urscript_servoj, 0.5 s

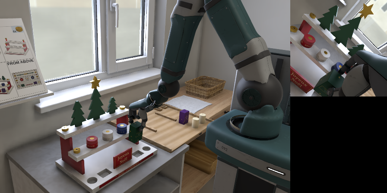R joints 87 27 142 -31 0, 96 -425 973, 0 -10 -100, 5 -99 10, 18, tips 15 23 124, 15 68 126, 7 45 62. Torso joints 740. Base. Camera 736 221 1439, -68 -64 -35, -70 72 3
servoj([1.5230, 0.4673, 2.4750, -0.5462, -0.0061])
rq_move(207)
set_thumb([0.015, 0.023, 0.124])
set_index([0.015, 0.068, 0.126])
set_middle([0.007, 0.045, 0.062])
set_torso([0.740])
set_base([0.000, 0.000, 0.0000])

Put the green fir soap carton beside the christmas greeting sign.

servoj([1.5242, 0.4663, 2.4755, -0.5458, -0.0064])
rq_move(247)
set_thumb([0.016, 0.036, 0.121])
set_index([0.017, 0.055, 0.122])
set_base([0.112, 0.000, 0.0000])
